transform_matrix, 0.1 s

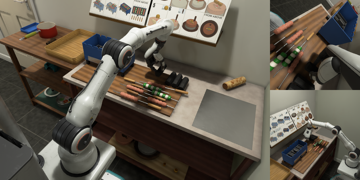R 765 -74 949, 13 -44 -89, -1 90 -44, 14, tips 21 42 176, 22 93 178, 9 62 95, -14 57 85, -30 58 76. Base. Camera -224 -399 1678, 67 33 -66, 47 -88 3
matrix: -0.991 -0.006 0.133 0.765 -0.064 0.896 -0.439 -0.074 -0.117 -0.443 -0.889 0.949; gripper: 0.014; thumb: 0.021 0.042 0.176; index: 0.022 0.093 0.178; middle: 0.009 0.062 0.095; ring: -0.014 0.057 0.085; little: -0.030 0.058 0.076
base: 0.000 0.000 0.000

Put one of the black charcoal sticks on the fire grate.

matrix: -0.988 0.005 0.155 0.760 -0.057 0.918 -0.393 -0.038 -0.144 -0.397 -0.906 0.988; gripper: 0.000; thumb: 0.024 0.068 0.168; index: 0.026 0.067 0.169; middle: 0.009 0.062 0.091; ring: -0.015 0.058 0.082; little: -0.030 0.058 0.073
